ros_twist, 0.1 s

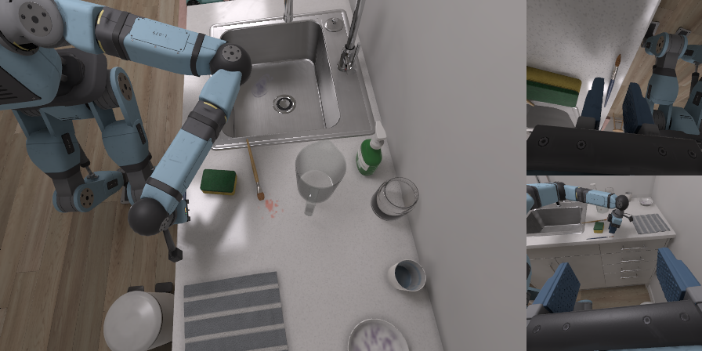R 418 -65 399, 8 97 -21, 99 -5 16, 94. L 447 499 61, -35 0 -94, 1 -100 0, 26. Camera 679 764 783, -39 -4 -92, 7 99 -8

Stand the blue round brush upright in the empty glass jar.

right_twist: {linear: {x: 0.000, y: 0.000, z: 0.000}, angular: {x: 0.00, y: 0.00, z: 0.00}}
right_gripper: {position: 0.094}
left_twist: {linear: {x: -0.051, y: -0.001, z: -0.096}, angular: {x: 0.00, y: 0.00, z: 0.00}}
left_gripper: {position: 0.026}
